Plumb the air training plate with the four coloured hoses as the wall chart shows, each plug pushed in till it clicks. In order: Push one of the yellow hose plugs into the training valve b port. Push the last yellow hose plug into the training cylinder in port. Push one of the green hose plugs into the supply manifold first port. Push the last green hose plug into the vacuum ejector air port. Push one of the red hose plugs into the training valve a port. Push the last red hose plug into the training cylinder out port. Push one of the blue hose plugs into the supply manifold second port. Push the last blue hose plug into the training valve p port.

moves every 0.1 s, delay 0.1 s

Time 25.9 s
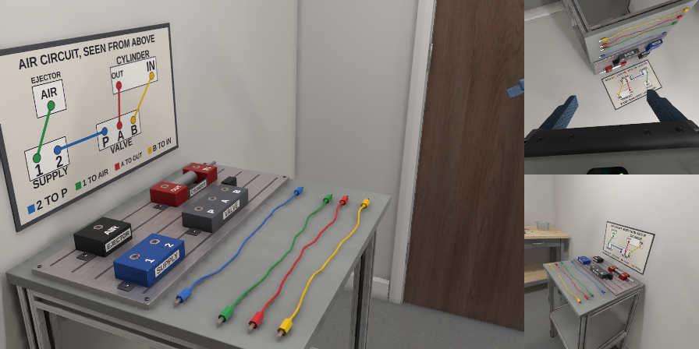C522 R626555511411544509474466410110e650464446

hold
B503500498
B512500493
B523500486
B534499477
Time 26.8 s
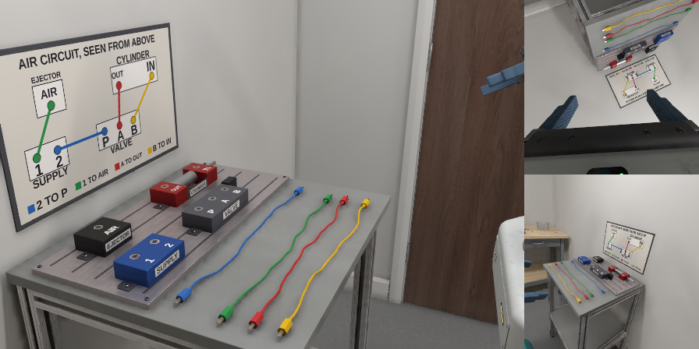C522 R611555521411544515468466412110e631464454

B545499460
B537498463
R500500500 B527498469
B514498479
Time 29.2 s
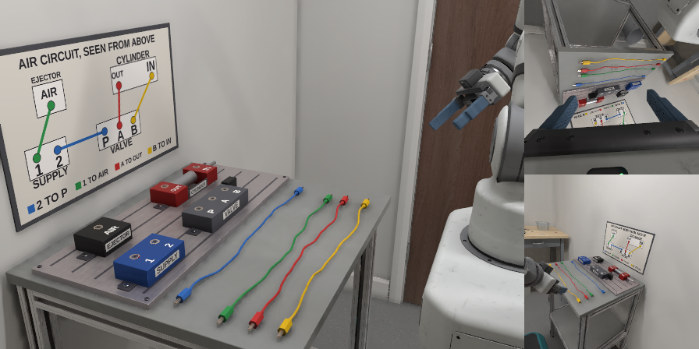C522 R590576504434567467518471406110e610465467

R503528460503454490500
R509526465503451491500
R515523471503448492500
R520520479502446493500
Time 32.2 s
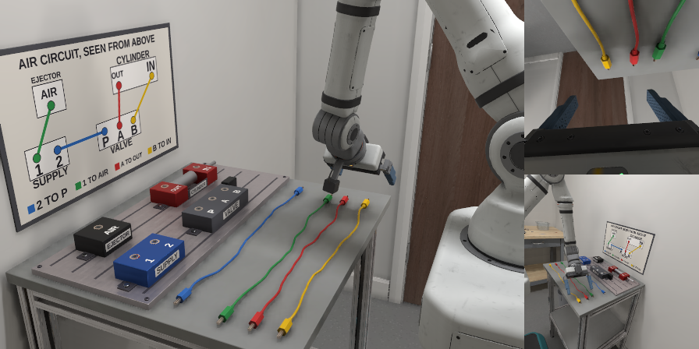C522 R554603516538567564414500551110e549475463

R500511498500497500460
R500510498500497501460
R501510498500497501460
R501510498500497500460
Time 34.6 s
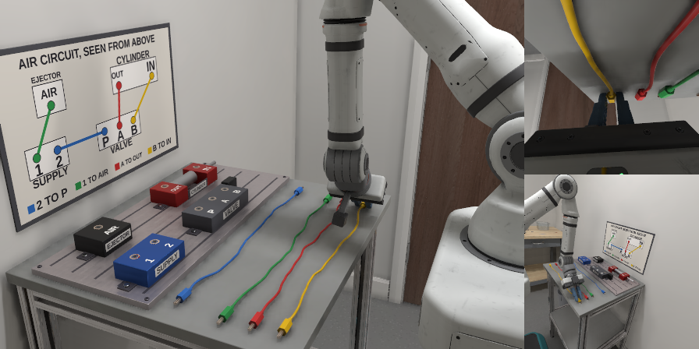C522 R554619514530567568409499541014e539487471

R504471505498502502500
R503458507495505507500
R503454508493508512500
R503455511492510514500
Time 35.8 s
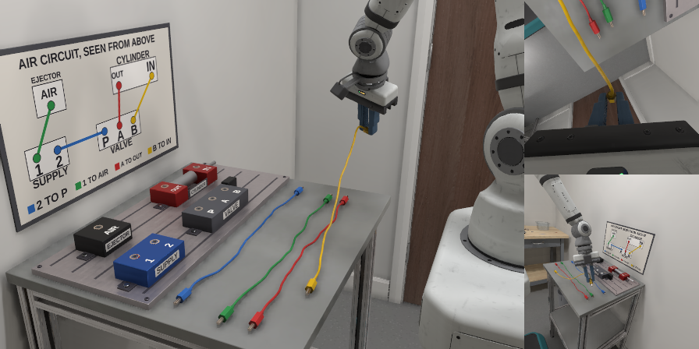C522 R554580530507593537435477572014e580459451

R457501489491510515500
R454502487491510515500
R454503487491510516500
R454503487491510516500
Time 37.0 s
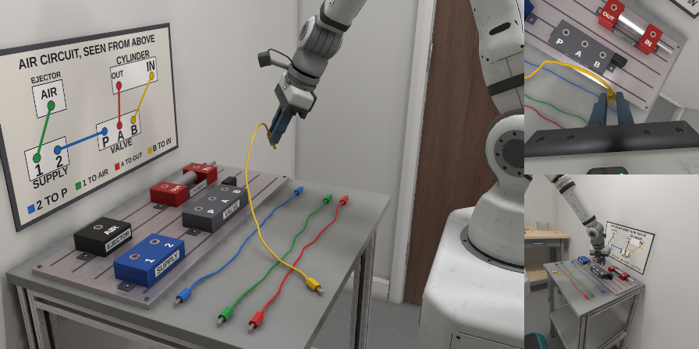C522 R498582515454588509488484598014e566465459

R462515491491510515500
R467522494492510514500
R472526497492509513500
R478528499495506509500
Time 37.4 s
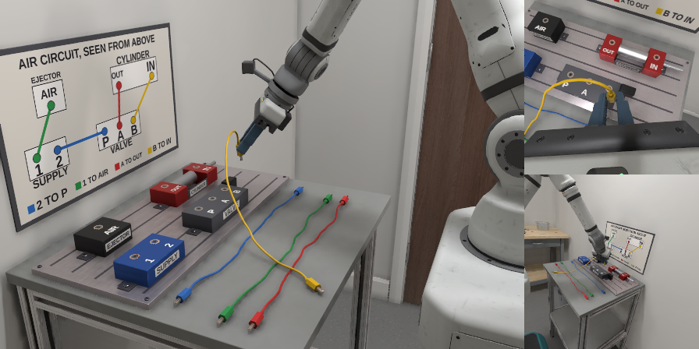C522 R483588512438578506505496600014e557472466

R484525500
R491516499499501501500
hold
hold
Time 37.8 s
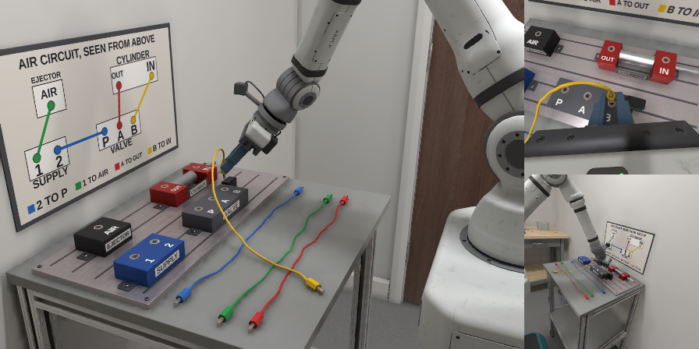C522 R476597513434575506509500600014e552477470

hold
hold
R501507499
R501513498
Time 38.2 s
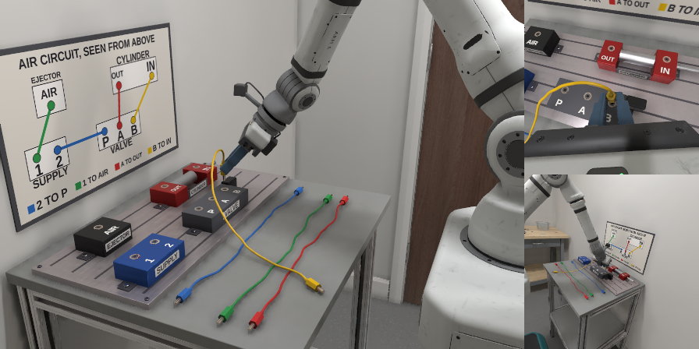C522 R477597513434575506509500600014e552477471

R501514498
R500511499
R501509500
R500508500
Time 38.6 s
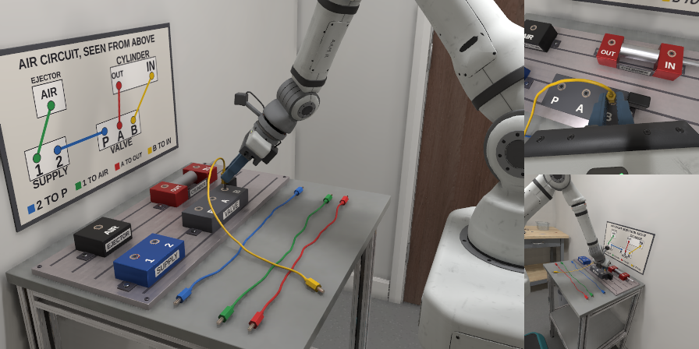C522 R477602512434575506509500600014e550480473

R501507500
hold
hold
hold
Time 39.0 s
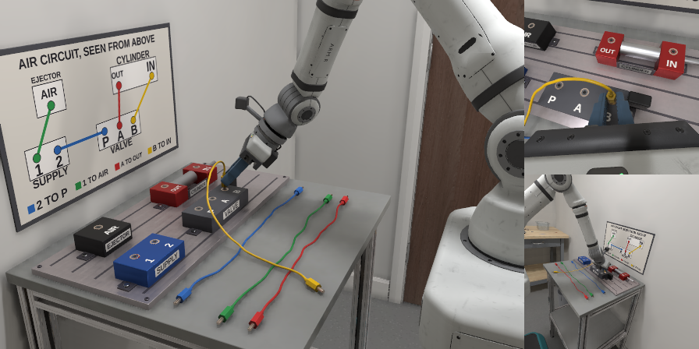C522 R477604512433574506509500600014e549481474

R501506500
R500509500
R500513500500500499500
R500515500
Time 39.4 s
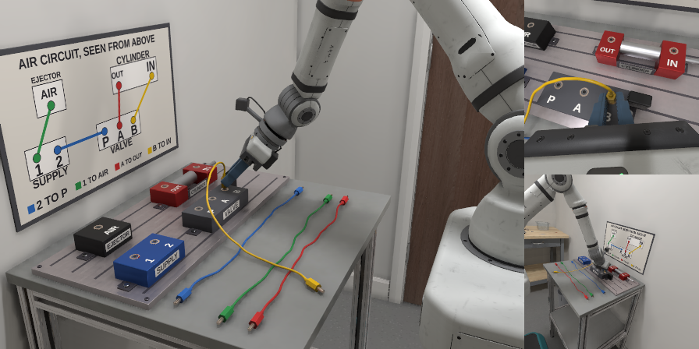C522 R477605512432573506509500600014e548482475

R500514500
R500509500
R500504500
R500499500
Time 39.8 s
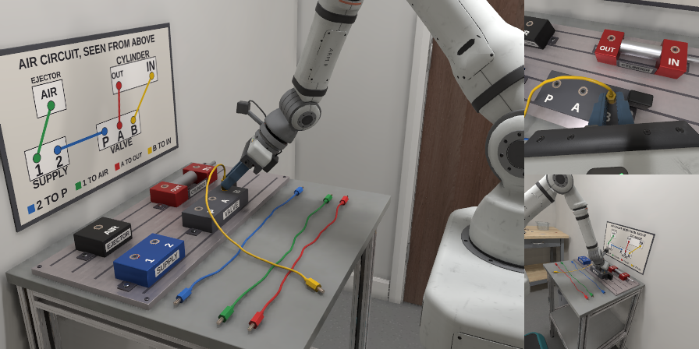C522 R477606512432573506508500600014e548482475

R501498500
hold
hold
R501498500500500500518
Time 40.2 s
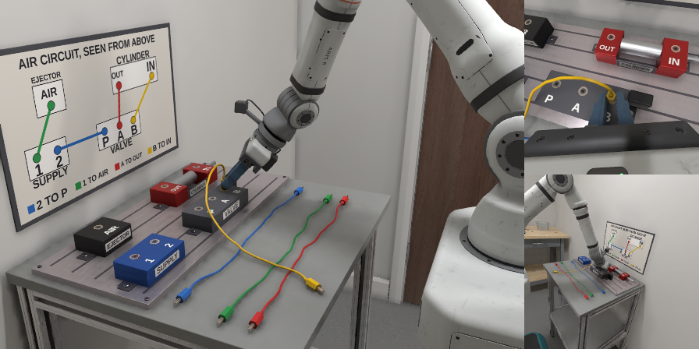C522 R477606512434574506509500600014e548482474

hold
hold
hold
hold
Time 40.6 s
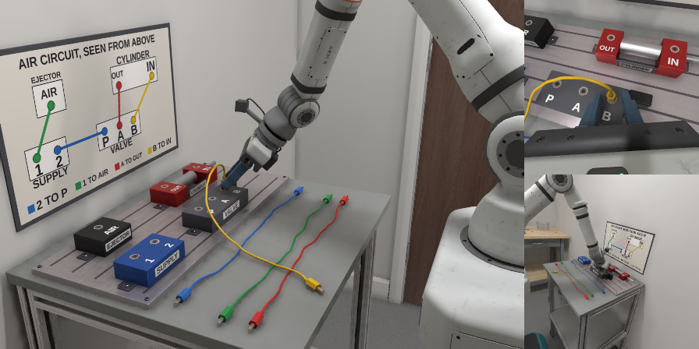C522 R477605512433574506509500600032e548482474

hold
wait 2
R510494498
R521486497499500500500
R529478497495500498500
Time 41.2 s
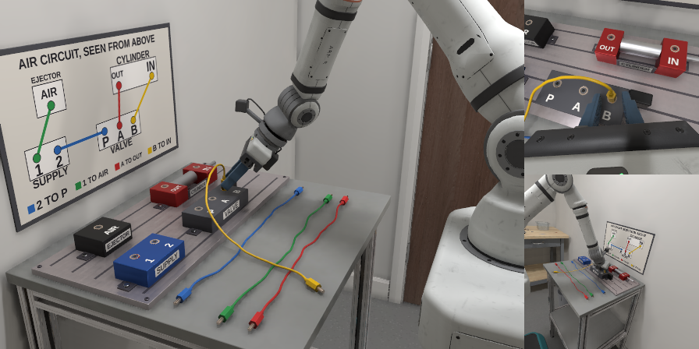C522 R479604512434575506509500600032e552479473

R530475497490501495500
R528477495485502493500
R524481492483502492500
R521487488482502491500
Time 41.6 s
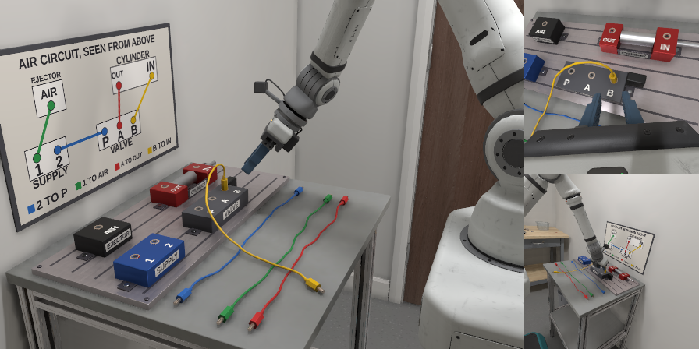C522 R491594510439579495511515598032e561472469

R518492482482502490500
R515496475483502490500
R512499470483502490500
R511502467483502490500
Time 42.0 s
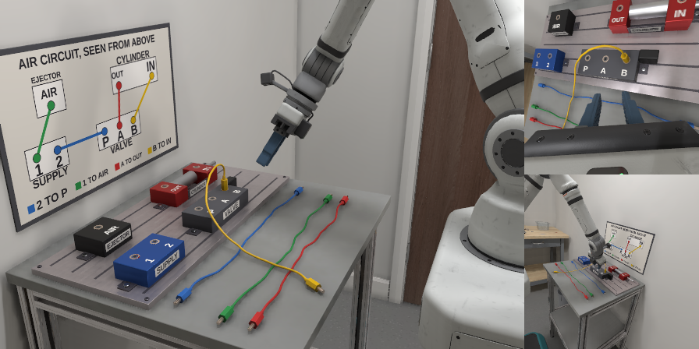C522 R498591501449583477517536592032e563470468

R511503466484502490500
R511503464485502488500
R511502463486503487500
R512502463487503486500
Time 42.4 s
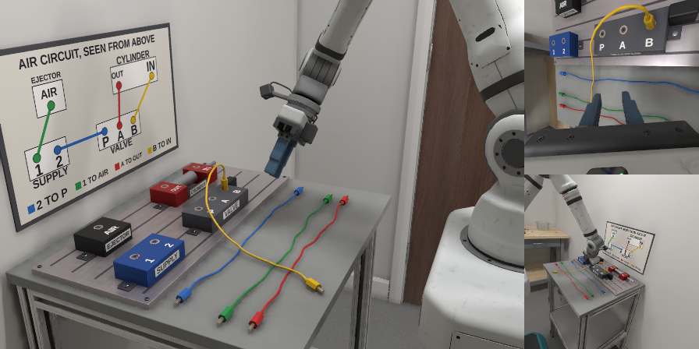C522 R503592487461583460528552581032e561470466

R512502464489503485500
R512502464491503483500
R512502463492503482500
R512502464494503482500
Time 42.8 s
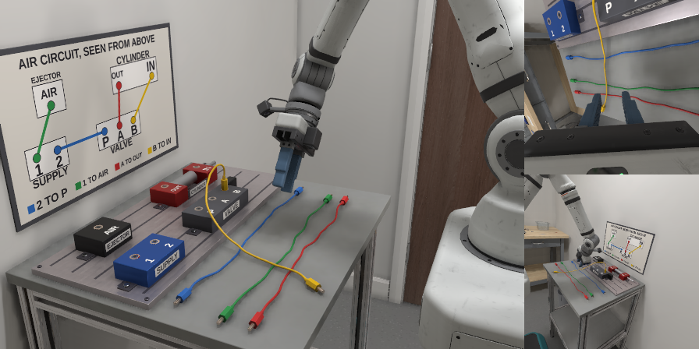C522 R508593472477583449544556570032e558469462

R512503465496503482500
R511502466497503481500
R510502468498503481500
R510502469498502481500
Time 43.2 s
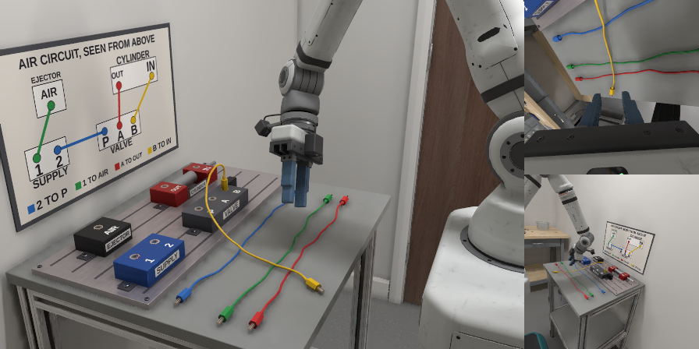C522 R512594457497583445561545565032e554469456

R511502468498502481500
R511503469499502481500
R510505471499502481500
R508508475499502481500
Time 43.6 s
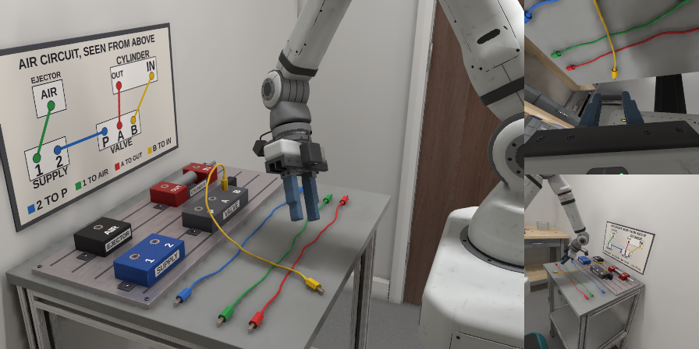C522 R517596444518580443573528562032e548471451

R506512479498502481500
R505518484498502481500
R504522490499502482500
R502524495499502487500
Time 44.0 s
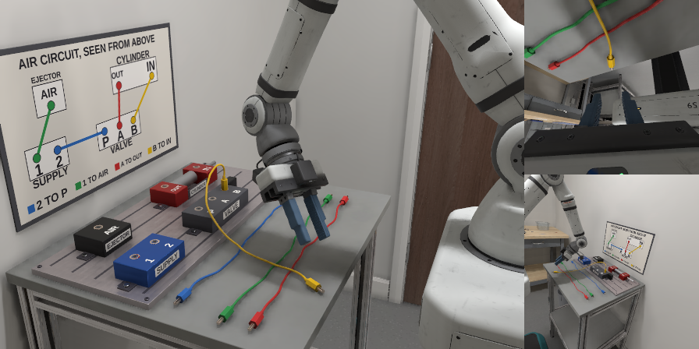C522 R519602435537571441580508559032e535480452

R501523497499501493500
R501515499
R500506500
R500500500500500500500
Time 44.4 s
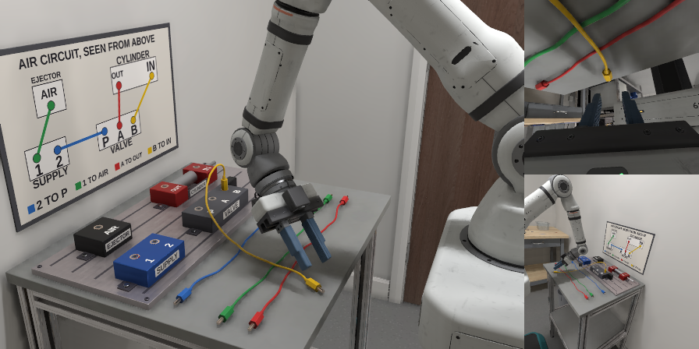C522 R520610434543567439581500558032e529486454

hold
hold
R498508499
R496516498500499500500
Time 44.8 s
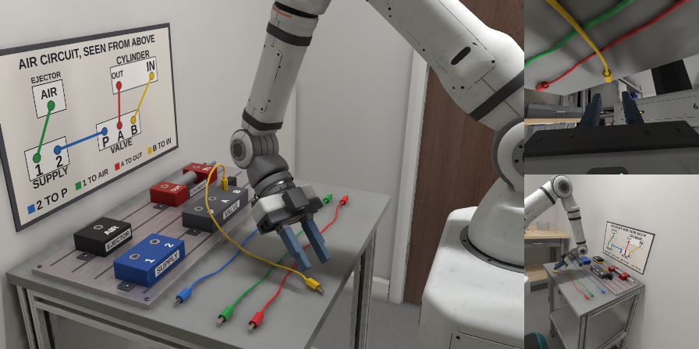C522 R519610434543567439581500558032e528487454

R496517499500498500500
R498514499
R500512500
R500511500
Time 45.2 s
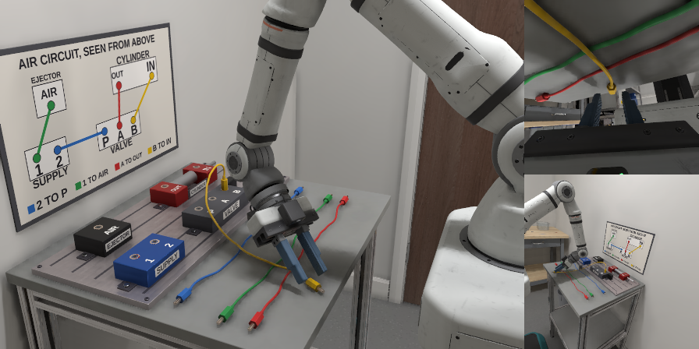C522 R518617434544567440580500560032e524492455

R500507500
hold
hold
R500501500500500500468
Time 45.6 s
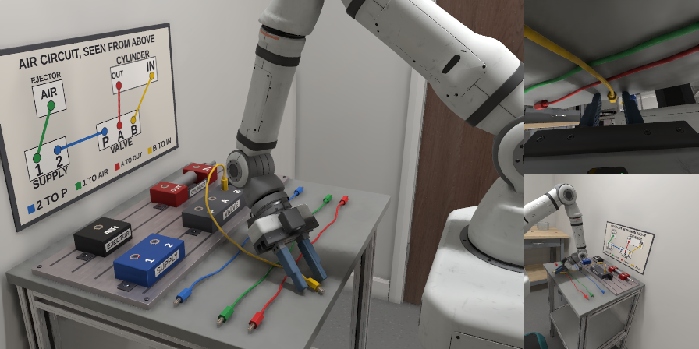C522 R518619434544567440580500560032e523493456

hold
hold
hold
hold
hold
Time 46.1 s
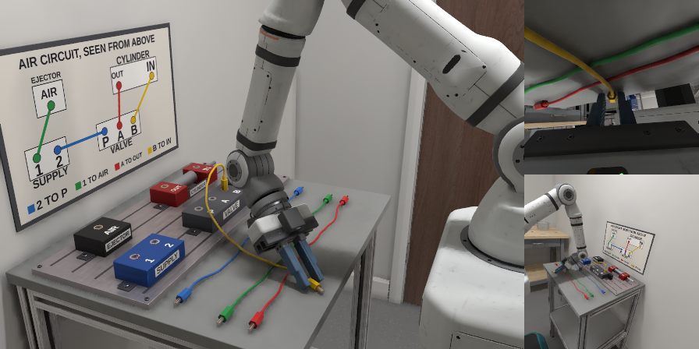C522 R518619434544566440580500560014e523493456

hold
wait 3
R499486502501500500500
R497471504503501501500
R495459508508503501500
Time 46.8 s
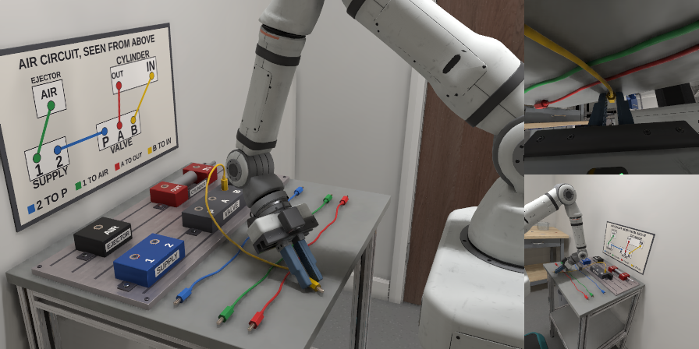C522 R517615435544567441580500559014e526488454

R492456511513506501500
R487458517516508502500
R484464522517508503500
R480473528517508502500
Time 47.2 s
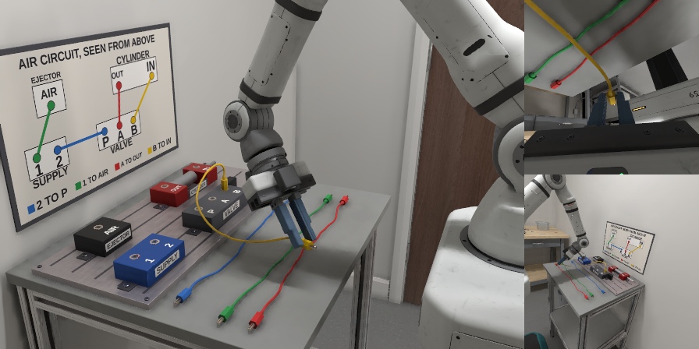C522 R513598440537579451586492551013e541473448

R476481532517508502500
R472488538518508502500
R469493542518508503500
R467497544518508503500
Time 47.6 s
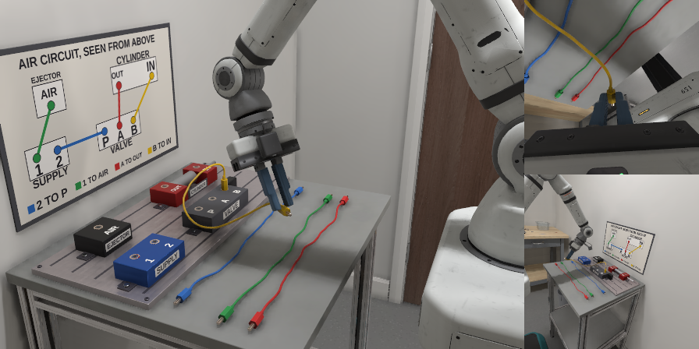C522 R503590455529590468591484537012e545471447

R467499545518508502500
R467498546518508502500
R467498546518508503500
R467498546518508503500
